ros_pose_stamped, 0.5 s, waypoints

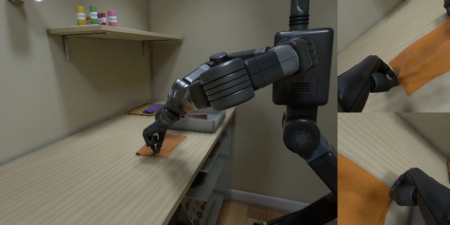R 542 12 823, -14 6 -99, 99 1 -13, 0, tips 16 49 122, 16 63 124, 7 45 62, -10 43 56, -22 42 51. L 464 265 833, -1 -9 -100, -100 1 1, 0, tips 15 -44 125, 16 -58 126, 7 -45 63, -10 -43 56, -22 -42 51. Base. Camera 77 1053 1191, 38 -89 -24, -92 -39 -2
right_pose: {position: {x: 0.5424, y: 0.0123, z: 0.8226}, orientation: {x: -0.701, y: -0.709, z: 0.026, w: 0.070}}
right_gripper: {position: 0.0000}
right_thumb: {thumb_x: 0.0161, thumb_y: 0.0489, thumb_z: 0.1222}
right_index: {index_x: 0.0162, index_y: 0.0634, index_z: 0.1241}
right_middle: {middle_x: 0.0067, middle_y: 0.0449, middle_z: 0.0625}
right_ring: {ring_x: -0.0104, ring_y: 0.0432, ring_z: 0.0559}
right_little: {little_x: -0.0220, little_y: 0.0416, little_z: 0.0508}
left_pose: {position: {x: 0.4644, y: 0.2650, z: 0.8331}, orientation: {x: 0.702, y: -0.711, z: 0.030, w: 0.035}}
left_gripper: {position: 0.0000}
left_thumb: {thumb_x: 0.0146, thumb_y: -0.0445, thumb_z: 0.1249}
left_index: {index_x: 0.0158, index_y: -0.0576, index_z: 0.1256}
left_middle: {middle_x: 0.0066, middle_y: -0.0449, middle_z: 0.0631}
left_ring: {ring_x: -0.0101, ring_y: -0.0431, ring_z: 0.0557}
left_little: {little_x: -0.0219, little_y: -0.0418, little_z: 0.0508}
base: {forward: 0.0000, left: 0.0000, turn_left: 0.000}

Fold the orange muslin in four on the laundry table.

right_pose: {position: {x: 0.5426, y: 0.0124, z: 0.8223}, orientation: {x: -0.701, y: -0.709, z: 0.026, w: 0.070}}
right_gripper: {position: 0.0006}
right_thumb: {thumb_x: 0.0175, thumb_y: 0.0636, thumb_z: 0.1150}
right_index: {index_x: 0.0183, index_y: 0.0480, index_z: 0.1190}
right_middle: {middle_x: 0.0067, middle_y: 0.0446, middle_z: 0.0631}
right_ring: {ring_x: -0.0108, ring_y: 0.0427, ring_z: 0.0555}
right_little: {little_x: -0.0216, little_y: 0.0415, little_z: 0.0509}
left_pose: {position: {x: 0.4483, y: 0.2594, z: 0.8236}, orientation: {x: 0.702, y: -0.711, z: 0.029, w: 0.036}}
left_gripper: {position: 0.0005}
left_thumb: {thumb_x: 0.0168, thumb_y: -0.0633, thumb_z: 0.1176}
left_index: {index_x: 0.0187, index_y: -0.0399, index_z: 0.1186}
left_middle: {middle_x: 0.0065, middle_y: -0.0448, middle_z: 0.0631}
left_ring: {ring_x: -0.0102, ring_y: -0.0434, ring_z: 0.0556}
left_little: {little_x: -0.0215, little_y: -0.0416, little_z: 0.0513}
